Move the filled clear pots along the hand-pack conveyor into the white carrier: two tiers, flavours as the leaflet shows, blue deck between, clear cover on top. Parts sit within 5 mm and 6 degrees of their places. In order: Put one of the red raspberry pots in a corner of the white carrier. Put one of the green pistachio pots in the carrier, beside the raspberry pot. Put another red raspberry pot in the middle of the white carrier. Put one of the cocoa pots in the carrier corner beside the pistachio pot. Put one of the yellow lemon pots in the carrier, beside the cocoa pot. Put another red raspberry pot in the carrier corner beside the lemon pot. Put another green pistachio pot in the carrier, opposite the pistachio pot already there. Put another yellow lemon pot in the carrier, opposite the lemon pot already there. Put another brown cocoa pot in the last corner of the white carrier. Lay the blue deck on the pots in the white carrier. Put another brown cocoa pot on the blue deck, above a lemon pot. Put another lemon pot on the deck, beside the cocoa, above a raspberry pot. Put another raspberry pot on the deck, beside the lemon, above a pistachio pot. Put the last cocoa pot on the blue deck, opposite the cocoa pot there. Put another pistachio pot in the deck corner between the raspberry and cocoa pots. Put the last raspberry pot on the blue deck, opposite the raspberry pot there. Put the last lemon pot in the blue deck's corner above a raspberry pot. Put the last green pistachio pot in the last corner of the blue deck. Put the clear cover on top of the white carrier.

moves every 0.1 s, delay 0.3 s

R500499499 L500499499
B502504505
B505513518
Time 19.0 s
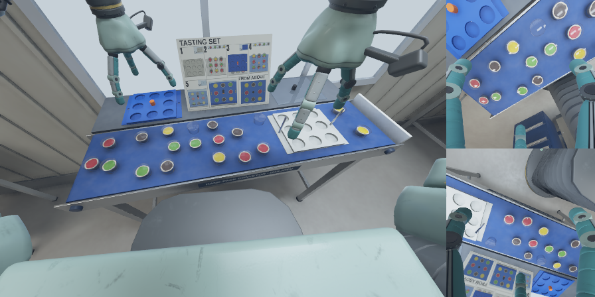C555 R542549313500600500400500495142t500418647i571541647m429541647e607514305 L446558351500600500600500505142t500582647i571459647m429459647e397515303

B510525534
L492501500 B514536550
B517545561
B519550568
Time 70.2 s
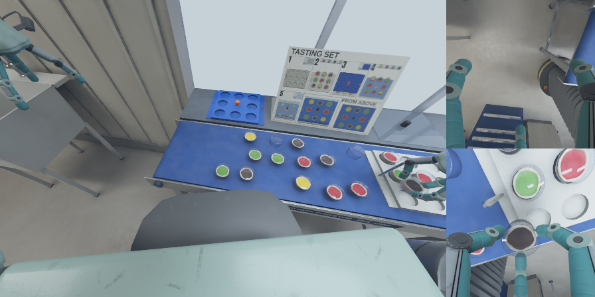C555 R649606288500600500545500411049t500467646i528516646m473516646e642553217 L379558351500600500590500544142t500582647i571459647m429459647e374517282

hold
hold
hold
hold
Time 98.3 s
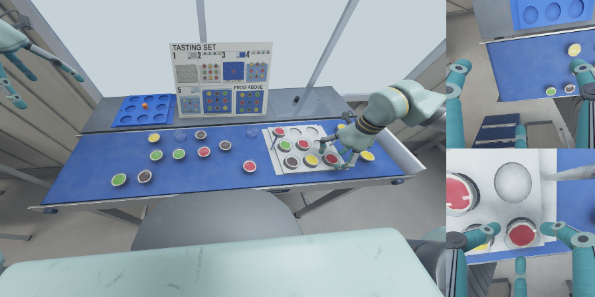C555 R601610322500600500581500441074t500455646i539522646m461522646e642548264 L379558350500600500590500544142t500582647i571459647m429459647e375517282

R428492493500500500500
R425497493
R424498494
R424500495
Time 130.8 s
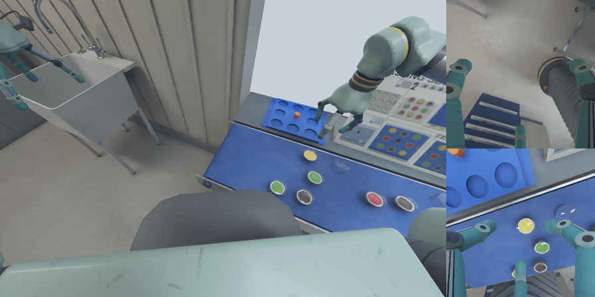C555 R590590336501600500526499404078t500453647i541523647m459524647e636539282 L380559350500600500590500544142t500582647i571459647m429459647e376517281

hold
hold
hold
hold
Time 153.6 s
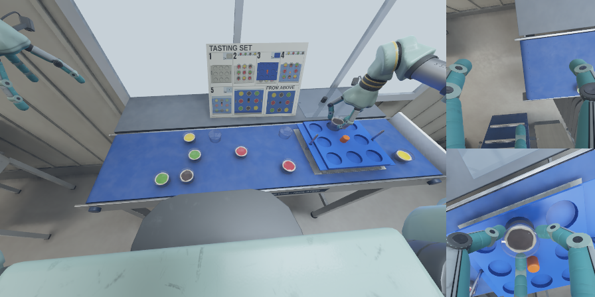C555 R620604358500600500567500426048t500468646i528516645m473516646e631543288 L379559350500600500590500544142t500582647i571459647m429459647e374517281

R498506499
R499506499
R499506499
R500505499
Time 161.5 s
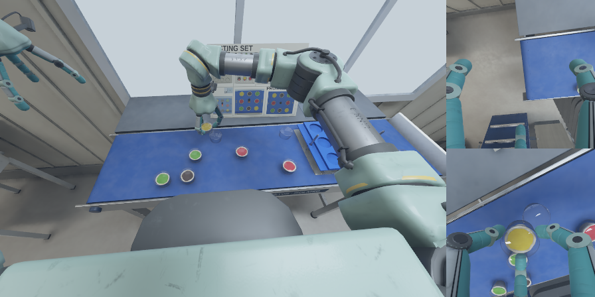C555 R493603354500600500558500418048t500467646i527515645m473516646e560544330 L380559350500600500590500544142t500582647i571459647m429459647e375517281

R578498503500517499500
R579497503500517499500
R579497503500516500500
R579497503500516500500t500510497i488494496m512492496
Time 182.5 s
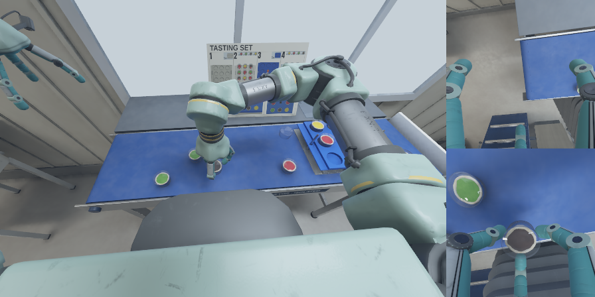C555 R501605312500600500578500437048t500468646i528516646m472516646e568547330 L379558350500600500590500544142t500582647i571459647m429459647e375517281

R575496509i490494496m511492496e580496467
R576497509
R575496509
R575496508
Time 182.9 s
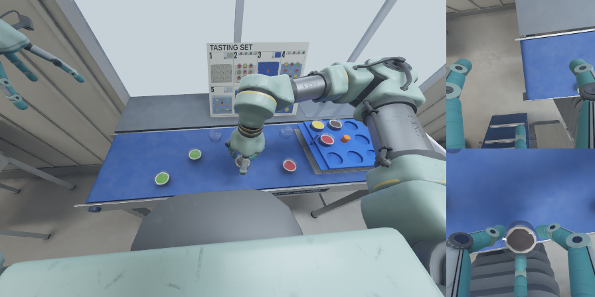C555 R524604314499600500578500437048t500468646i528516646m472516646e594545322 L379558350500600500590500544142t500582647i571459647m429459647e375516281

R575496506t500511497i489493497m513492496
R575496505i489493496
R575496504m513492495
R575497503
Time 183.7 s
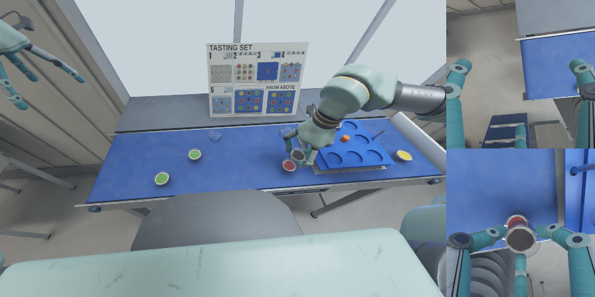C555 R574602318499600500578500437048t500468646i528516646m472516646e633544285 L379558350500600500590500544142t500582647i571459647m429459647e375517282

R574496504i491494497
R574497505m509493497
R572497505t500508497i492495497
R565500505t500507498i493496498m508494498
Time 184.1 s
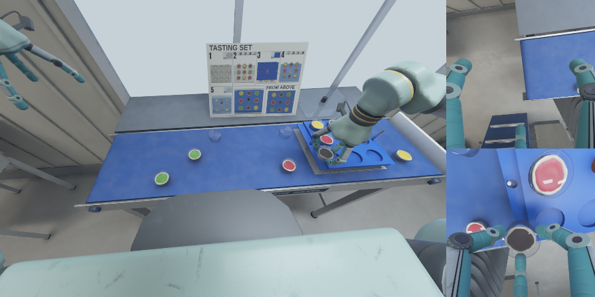C555 R594601319499600500578500437048t500468647i528516646m472516646e641546266 L379558350500600500590500544142t500582647i571459647m429459647e374517282

R555502504t500506498i494496498m507494498
R539507502t500507498
R523509501
R510507500m508494497
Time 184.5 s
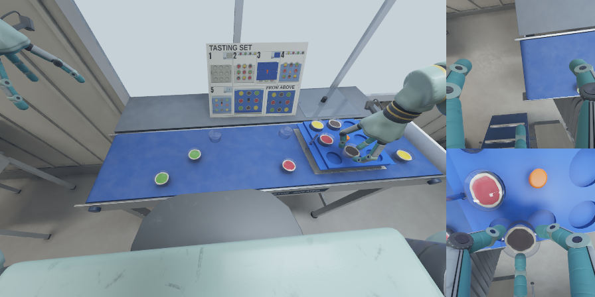C555 R616602320499600500578500437049t500468646i528516646m471516646e644548256 L379558350500600500590500544142t500582647i571459647m429459647e374517282

Ri493496498
R501500499
Ri493495498
hold
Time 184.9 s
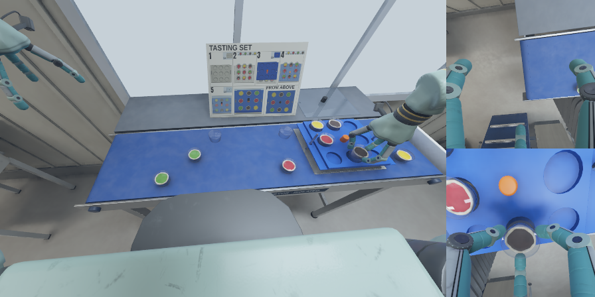C555 R621604321500600500578500437049t500468646i528516646m471516646e644549254 L379558350500600500590500544142t500582647i571459647m429459647e374517282

hold
hold
hold
R498499499
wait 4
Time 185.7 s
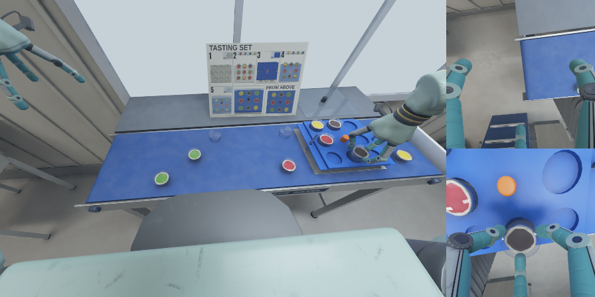C555 R622604321500600500578500437049t500468646i528516646m471516646e644549254 L379558350500600500590500544142t500582647i571459647m429459647e374517282

hold
R500501499
R500503499
R500505499
R499506499
R499506499
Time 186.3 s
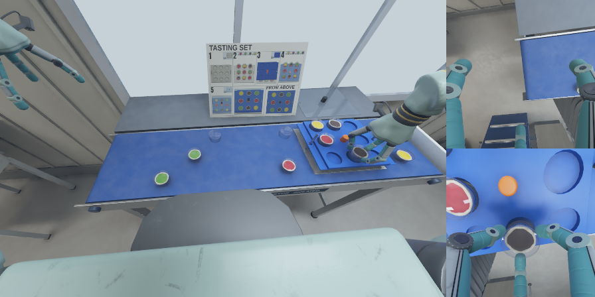C555 R621605321500600500578500437049t500468646i528516646m471516646e644549254 L379558350500600500590500544142t500582647i571459647m429459647e374517282

R499506499
R500504499
R500502499
hold
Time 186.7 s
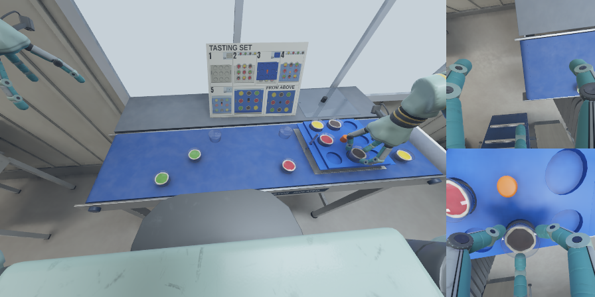C555 R621607321500600500578500437049t500468646i528516646m471516646e644549254 L379558350500600500590500544142t500582647i571459647m429459647e374517282

hold
Rt500506498i495496498m506495498
Rt500502499i498499499m502498499
Rt500499500i501500500m499500500
R500498499t500498500i502501500m498501500
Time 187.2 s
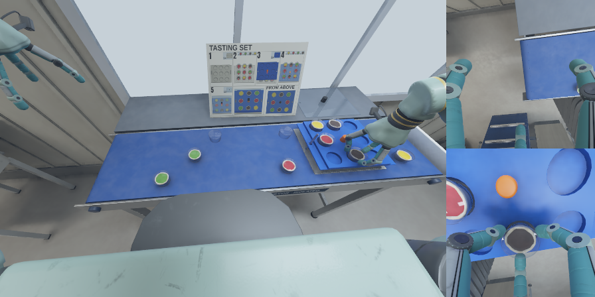C555 R621608321500600500578500437051t500466646i529516646m470516646e644549254 L379558350500600500590500544142t500582647i571459647m429459647e374517282

R500493499t500497500i503502500m497502500
R499487499t500496500i504502500m496502500
R494478498t500488500i510506500m490506500
R486471497i509506500
R469471496
R452476494i504502500
R438485493e492490529
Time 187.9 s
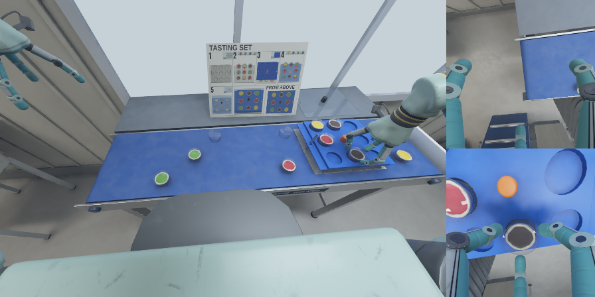C555 R620603320500600500578500437070t500456647i537521646m462521646e644548254 L379558350500600500590500544142t500582647i571459647m429459647e374517282

R431492492e490487535
R428497492e487488542
R427501491e483488547
R426503492e478492554
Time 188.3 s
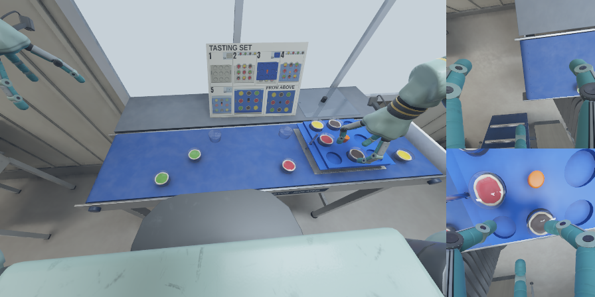C555 R603597320500600500578500437077t500453646i540523646m460523646e642546261 L379558350500600500590500544142t500582647i571459647m429459647e374517282

R426505492e472495559
R426505493e467496562
R426505493
R426505493
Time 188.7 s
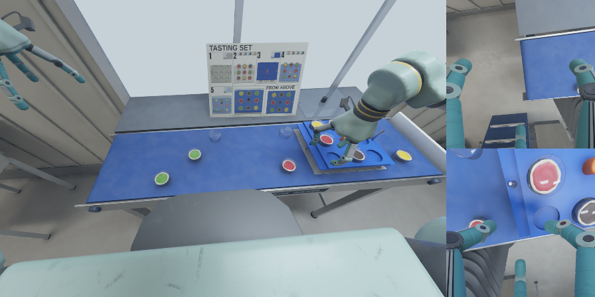C555 R583598318501600500578499437077t500453646i540523646m460523646e637543277 L379558350500600500590500544142t500582647i571459647m429459647e375517282

R426505493
R426505492
R426505491
R426504490
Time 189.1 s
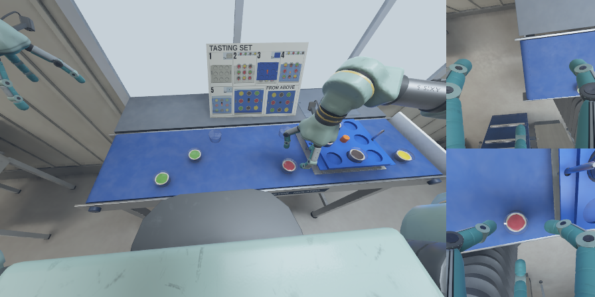C555 R560600317501600500578499437077t500453646i540523646m460523646e624542298 L379558350500600500590500544142t500582647i571459647m429459647e375517282

R427505488
R427504487
R428505487
R428505487
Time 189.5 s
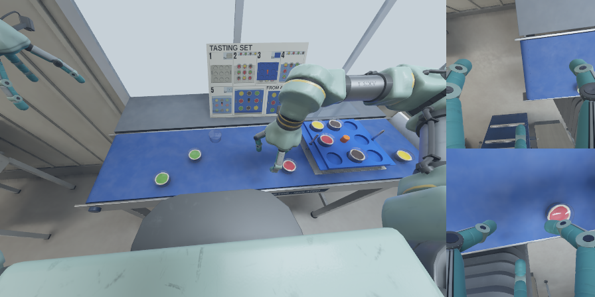C555 R533602315501600500578500437077t500453646i540523646m460523646e603544317 L379558350500600500590500544142t500582647i571459647m429459647e375517281

R428505488
R427505489
R427505490
R427505490
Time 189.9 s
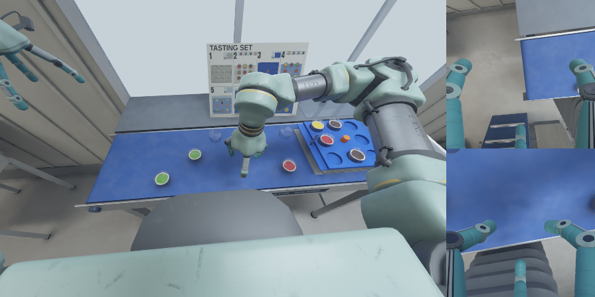C555 R513604312501600500578499437077t500453646i540523646m460523646e578546328 L379559350500600500590500544142t500582647i571459647m429459647e375517281

R428504490
R428504490
R428505490
R428505491
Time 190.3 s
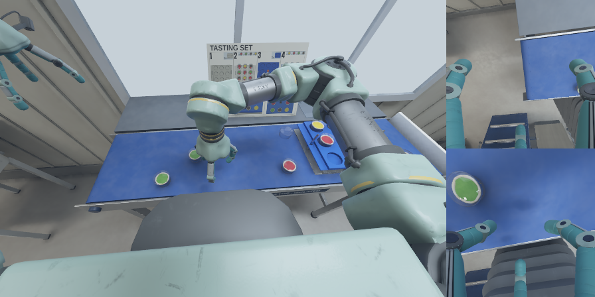C555 R490606310501600500578499437077t500453646i540523646m460523646e553548331 L379559350500600500590500544142t500582647i571459647m429459647e375517281

R430505491
R437507492e441506482
R448509493e450509481
R465511494e466512486
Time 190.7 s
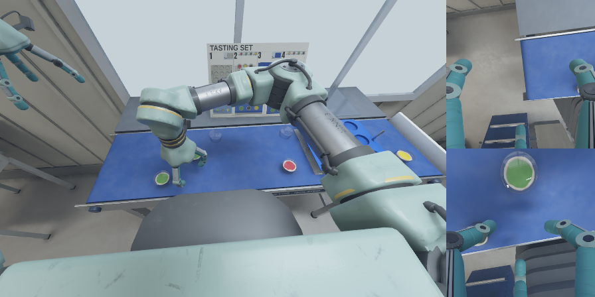C555 R467607308501600499578499437077t500453646i540523646m460523646e531548328 L379558350500600500590500544142t500582647i571459647m429459647e375517281

R480511496
R491509498
R497504499
hold
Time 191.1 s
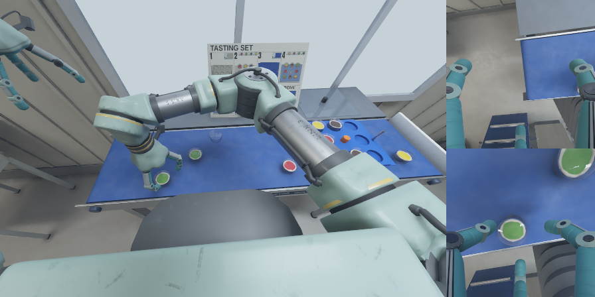C555 R450611307501600500578499437077t500453646i540523646m460523646e518551323 L380559350500600500590500544142t500582647i571459647m429459647e376517281

hold
hold
hold
hold
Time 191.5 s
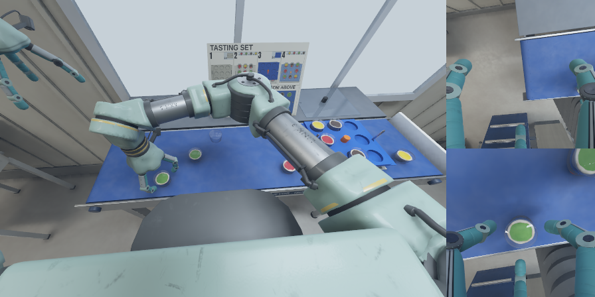C555 R449612307500600500578500437077t500453646i540523646m460523646e517552323 L380558350500600500590500544142t500582647i571459647m429459647e376517281

R503499499
hold
hold
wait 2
R502505499t500508500i493496500m507496500
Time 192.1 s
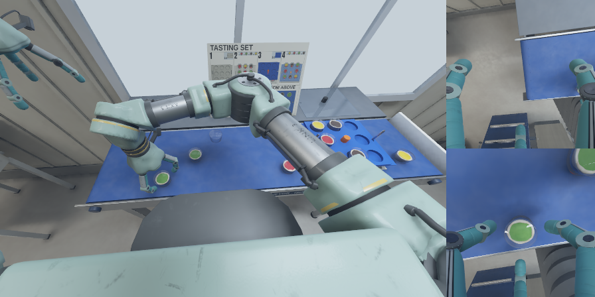C555 R449612307500600500578500437077t500453646i540523646m460523646e518552323 L380558350500600500590500544142t500582647i571459647m429459647e376517281

R502512499t500512500i490494500m511494500
R502516499t500512500i490494500
R502515499t500501500i499500500m501500500
R502510499t500508498i490495498m509495498
Rt500503500i498499500m503499500
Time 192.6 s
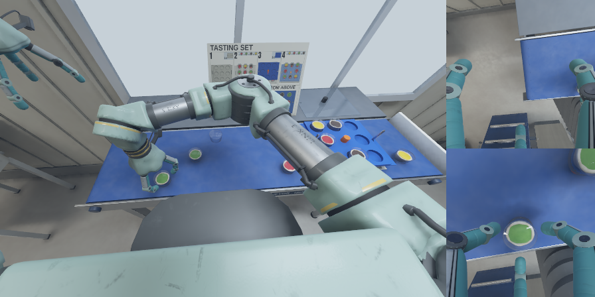C555 R449615307500600500578500437058t500463647i533518646m468518646e518554323 L380558350500600500590500544142t500582647i571459647m429459647e376517281

Rt500504500i497498500m504498500
Rt500504499i495497499m506496499
Rt500514495i482490493m518489493
Rt500523491i472484486m528483486
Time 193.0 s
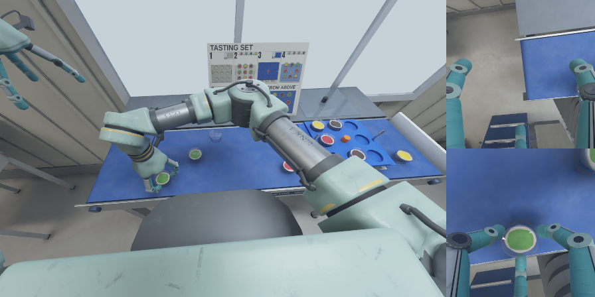C555 R450618307500600500578500437050t500467646i528516646m472517646e518556323 L380558350500600500590500544142t500582647i571459647m429459647e376517281

R501494499t500520492i476486488m525485487
R502488499t500518493i479488490m522486489
R508477500t500516494i481489492m520487491
R517470501t500515495i482490493m519488492
R535469503500499500500
R551472505500498500500t500514495m518488492
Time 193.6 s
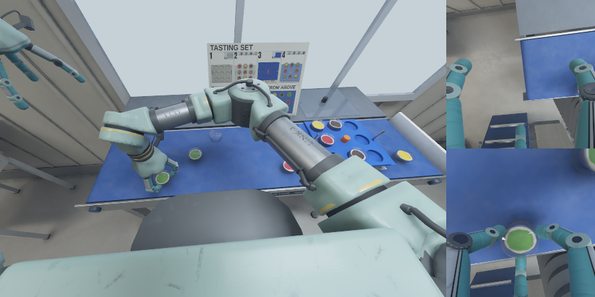C555 R450616307500600500578500437047t500468646i527515645m473516646e518554323 L380558350500600500590500544142t500582647i571459647m429459647e376517281

R565479506500497500500i483491493
R572485506500496500500e565494517
R575490506500495500500m517489493
R576494506500494499500
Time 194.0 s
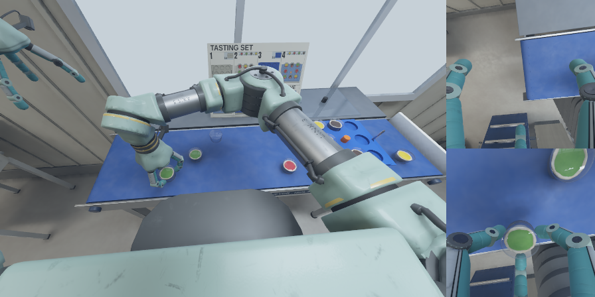C555 R460608308500600500579500438047t500468646i527515645m473516646e531548328 L380558350500600500590500544142t500582647i571459647m429459647e376517281

R576496507500494499500
R576496507500494499500
R576496508500494499500
R576496508500494499500
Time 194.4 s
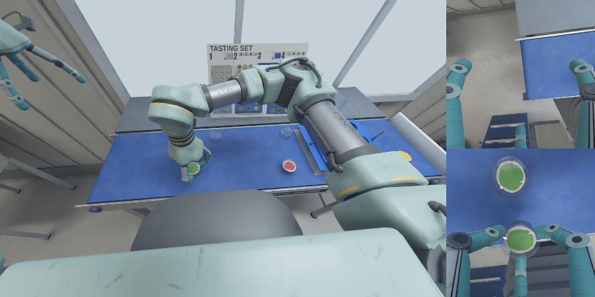C555 R483606309499600500582501443047t500468646i527515645m472516646e553547331 L380559350500600500590500544142t500582647i571459647m429459647e375517281

R576496508500494499500m518488492
R576496509500494500500
R576496509499494500500
R576496510499494500500
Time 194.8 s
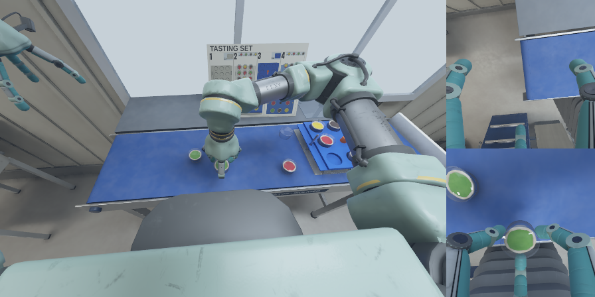C555 R507605312500600501585500448047t500468646i527515645m472516646e578545328 L379559350500600500590500544142t500582647i571459647m429459647e375517281

R576496509500494499500
R575496509500494500500
R575496507500494500500
R576496506500494500500
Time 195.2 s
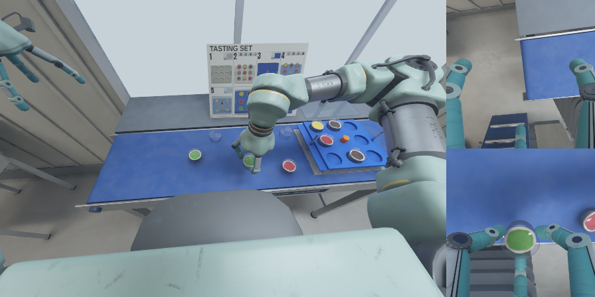C555 R531604315500600500589500454047t500468646i527515645m472516646e604542316 L379559350500600500590500544142t500582647i571459647m429459647e375517281

R576496505500494499500
R576496504500494499500
R576496504500493499500
R576496504500494500500
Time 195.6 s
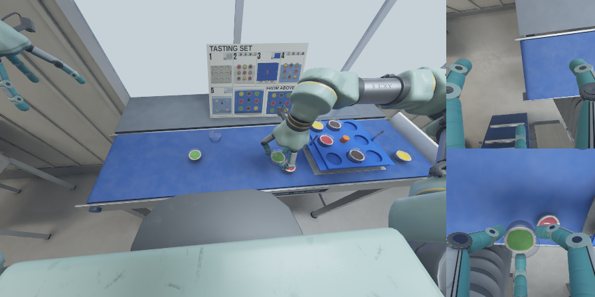C555 R554603317499600500592501460047t500468646i527515645m472516646e625541297 L379559350500600500590500544142t500582647i571459647m429459647e374517281

R575496504500494500500m517487492
R573497504
R566500504500497499500
R557503503500498499500
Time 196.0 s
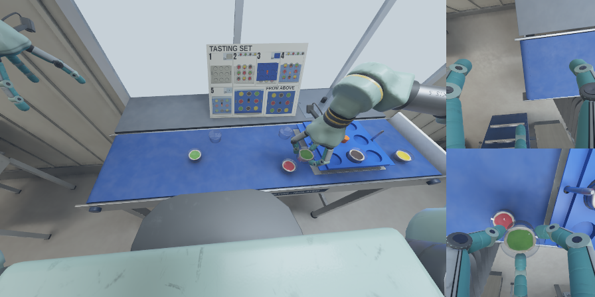C555 R578602318499600500594501466047t500468646i527515645m472516646e638543276 L379559350500600500590500544142t500582647i571459647m429459647e374517282

R540507502
R524509501
R511507500t500516495i483490493m519487492
hold
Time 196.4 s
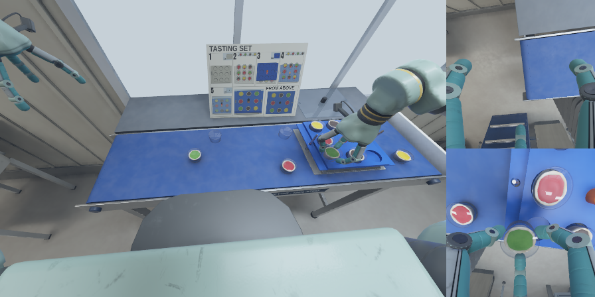C555 R598602319499600500595501469047t500467646i527515645m472515646e642546263 L379559350500600500590500544142t500582647i571459647m429459647e374517282

hold
hold
R500499499
Rt500515495i484490494m518488492
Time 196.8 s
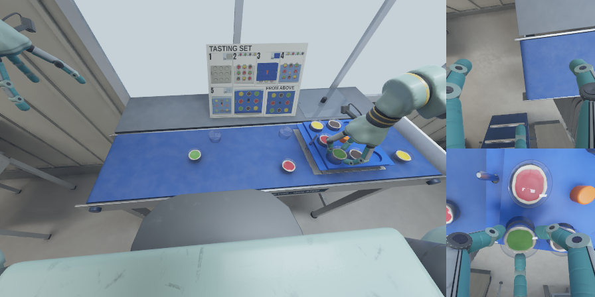C555 R603605319500600500595500470047t500467646i527515645m472515646e643547261 L379559350500600500590500544142t500582647i571459647m429459647e374517282

hold
hold
R499499499
R498499499
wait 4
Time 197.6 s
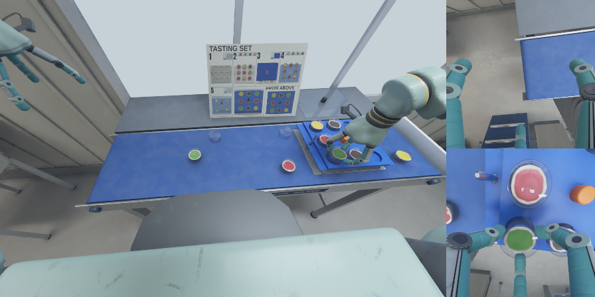C555 R603605320500600500595500469047t500467646i527515645m472515646e643547261 L379559350500600500590500544142t500582647i571459647m429459647e374517282

R500500499
R501502500
R501504500i485491494m517488492
R500505500
R500506499
R500506499
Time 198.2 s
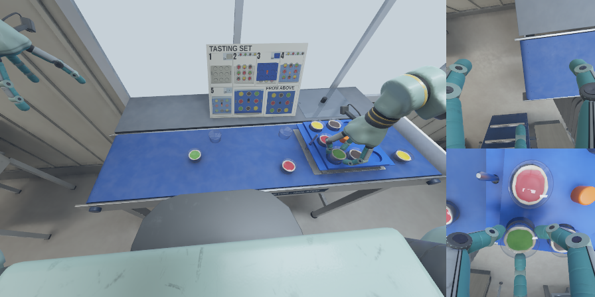C555 R603606320500600500595500470047t500467646i527515645m472515646e643547262 L379559350500600500590500544142t500582647i571459647m429459647e374517282

R500506498
R500505498
hold
R500501499
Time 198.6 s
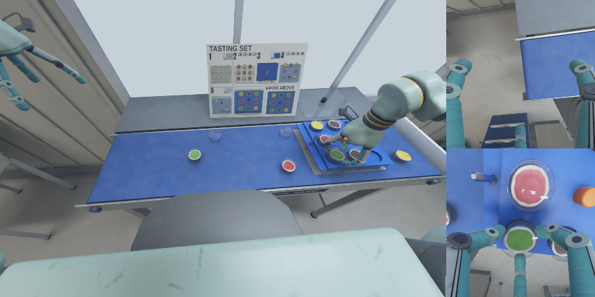C555 R603608320500600500595500470047t500467646i527515645m472515646e642547262 L379559350500600500590500544142t500582647i571459647m429459647e374517282

hold
hold
R500499499t500512496i487492495m514490494
Rt500505499i495497499m505496499
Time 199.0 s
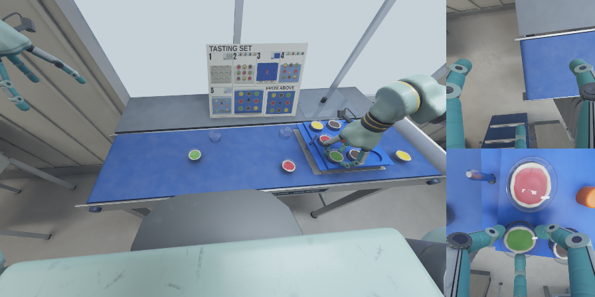C555 R603609320500600500595500470049t500466646i527515646m471516646e643548262 L379559350500600500590500544142t500582647i571459647m429459647e374517282

R500498499t500499500i501500500m499500500
Rt500498500i502501500m498501500
R500494499t500497500i503501500m498501500
R498488499t500496500i503502500m497502500
R492480498t500489500i511506500m490506500
R481475497501501500500i510507500
R464476495500505500500i509505500m492505500
R448480494500510500500i504503501
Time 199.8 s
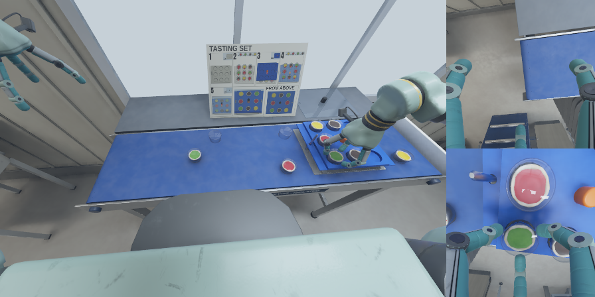C555 R602606320500600500595500469059t500461646i532518646m467518646e642547262 L379559350500600500590500544142t500582647i571459647m429459647e374517282

R437488493500514500500
R431496492500517500500e476489553
R431506491500518500500
R435516491500518500500
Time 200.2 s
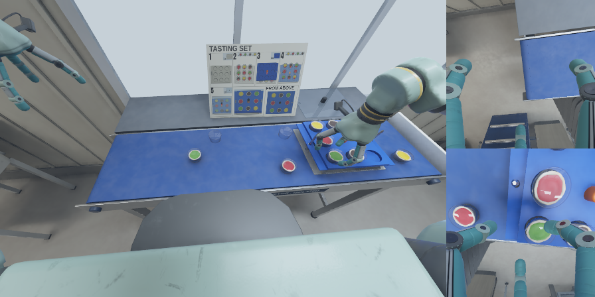C555 R586600319500600500591500460077t500454646i540523647m460523646e640544271 L379559350500600500590500544142t500582647i571459647m429459647e374517282

R449526492500514501500
R465532494500510501500
R481530496
R491524497
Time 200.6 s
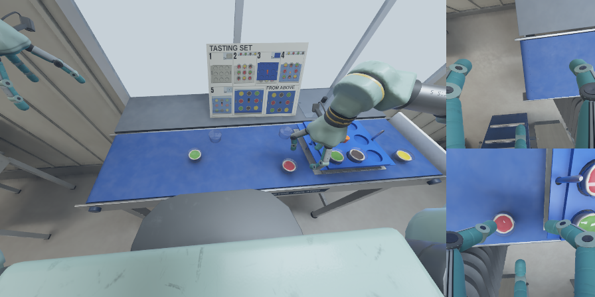C555 R568603317501600500584499445077t500454646i540523647m460523646e632543288 L379559350500600500590500544142t500582647i571459647m429459647e375517282

R497514498
hold
hold
R501500499
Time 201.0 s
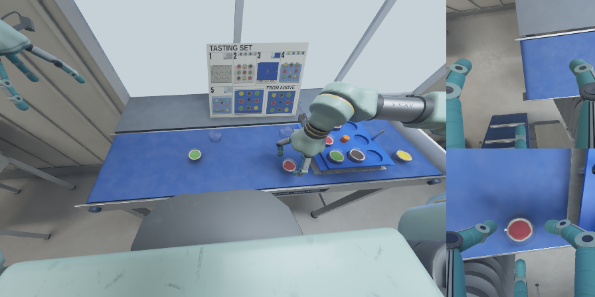C555 R563612316500600500581500442077t500454646i540523647m460523646e629547292 L379559350500600500590500544142t500582647i571459647m429459647e374517281

hold
hold
hold
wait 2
R501499499
